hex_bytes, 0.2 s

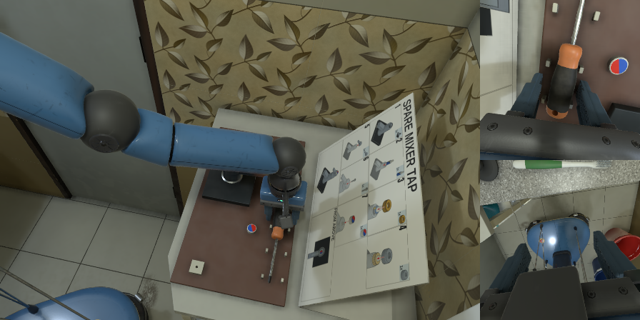R -129 645 10, 0 100 0, -16 0 -99, 94. L 121 758 411, 9 100 -2, -97 9 21, 50. Base. Camera 786, 2 80 60, 100 -3 0

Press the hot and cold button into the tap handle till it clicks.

8008008008008008000007FD7ED771800800800774800800800
